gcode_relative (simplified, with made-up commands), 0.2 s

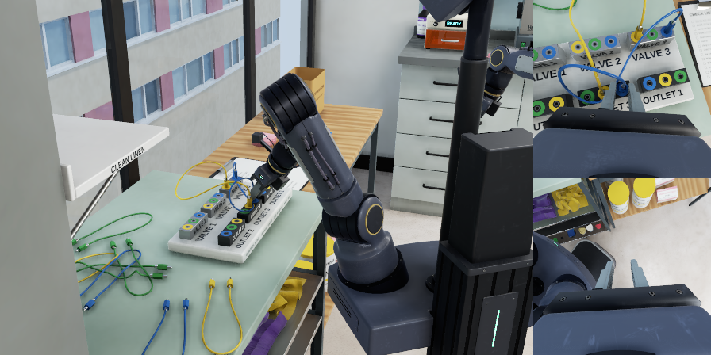R 331 -238 212, 26 26 -93, 71 -71 0, 30. L 365 353 79, 46 37 -81, 62 -78 0, 21. Base. Camera -1102 713 788, 89 -24 -40, -26 -97 -1

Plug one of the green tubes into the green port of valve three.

T2 G91 G1 X-0.2 Y-0.6 Z1.3
